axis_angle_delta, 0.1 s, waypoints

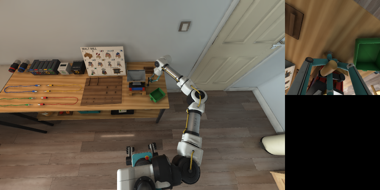R 764 -181 86, 3 31 -95, -100 8 -1, 24, tips 0 12 189, -27 0 188, 6 -15 188. Base. Camera 153 -12 978, 47 -6 -88, -13 -99 0

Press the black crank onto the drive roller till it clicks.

position: 0.1 0.4 -0.3; rotation: 0.95 -0.03 -0.31 6.4; gripper: 7.6; thumb: 0.0 1.8 -1.0; index: -1.9 -2.7 -2.2; middle: 3.6 -1.0 -2.1
base: 0.0 0.0 0.0
